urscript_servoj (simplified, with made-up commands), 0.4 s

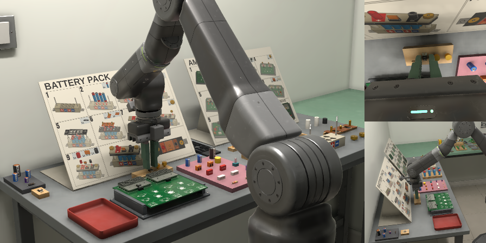R joints 19 56 66 0 58 -8, 614 -262 26, 0 0 -100, -20 -98 0, 15. Torso joints 434. Base. Camera -312 769 529, 60 -76 -27, -79 -62 -1
servoj([0.3347, 0.9776, 1.1509, 0.0000, 1.0129, -0.1349])
rq_move(220)
set_torso([0.434])
set_base([0.000, 0.000, 0.0000])

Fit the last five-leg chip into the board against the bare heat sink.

servoj([0.3344, 0.9866, 1.1546, 0.0026, 0.9952, -0.1315])
rq_move(221)
set_base([0.000, 0.000, 0.0001])
